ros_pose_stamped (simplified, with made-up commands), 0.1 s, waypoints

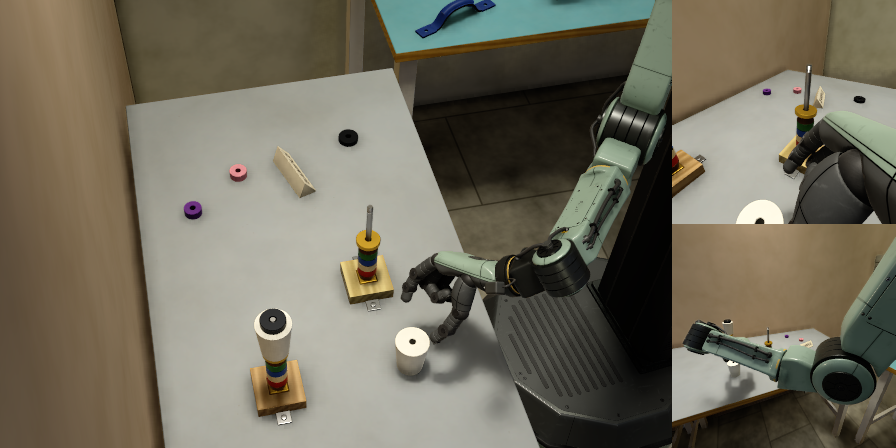R 592 228 919, 57 10 -82, 19 -98 0, 47, tips 19 10 148, 20 101 150, 8 53 90, -14 48 80. Camera 1012 1035 2228, -20 -61 -77, -95 30 1
pose: {position: {x: 0.5918, y: 0.2277, z: 0.9195}, orientation: {x: -0.949, y: -0.091, z: -0.300, w: 0.026}}
gripper: {position: 0.0474}
thumb: {thumb_x: 0.0190, thumb_y: 0.0105, thumb_z: 0.1485}
index: {index_x: 0.0198, index_y: 0.1014, index_z: 0.1499}
middle: {middle_x: 0.0082, middle_y: 0.0527, middle_z: 0.0896}
ring: {ring_x: -0.0137, ring_y: 0.0479, ring_z: 0.0800}

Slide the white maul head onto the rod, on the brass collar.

pose: {position: {x: 0.5984, y: 0.2441, z: 0.9032}, orientation: {x: -0.952, y: -0.062, z: -0.299, w: 0.021}}
gripper: {position: 0.0478}
thumb: {thumb_x: 0.0189, thumb_y: 0.0102, thumb_z: 0.1485}
index: {index_x: 0.0198, index_y: 0.1012, index_z: 0.1499}
middle: {middle_x: 0.0082, middle_y: 0.0527, middle_z: 0.0897}
ring: {ring_x: -0.0138, ring_y: 0.0488, ring_z: 0.0801}
